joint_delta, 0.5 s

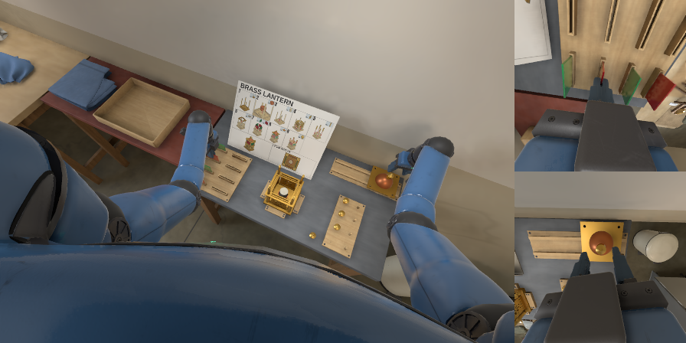R joints 21 31 56 4 -76 -22, 627 -406 129, 20 0 -98, 0 -100 1, 44. L joints 15 21 62 0 -83 -117, 539 342 67, 0 0 -100, -98 20 0, 2. Torso joints 807. Base. Camera 91 16 932, 43 12 -89, 26 -97 0

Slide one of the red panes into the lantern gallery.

R500501499500501500500 L466474668500358534501 B500500500
